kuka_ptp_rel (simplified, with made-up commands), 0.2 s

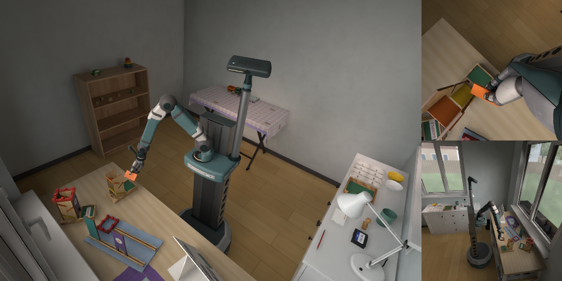R joints 56 33 126 6 128, 341 -382 177, 71 -21 -67, -70 -9 -71, 0, tips 14 38 124, 20 53 125, 4 54 125. Torso joints 704. Base. Camera 1070 623 1284, -72 -41 -56, -54 84 8

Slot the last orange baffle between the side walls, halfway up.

PTP_REL {A1 1.68, A2 3.04, A3 -5.03, A4 1.45, A5 4.37}
GRIP(0.0)
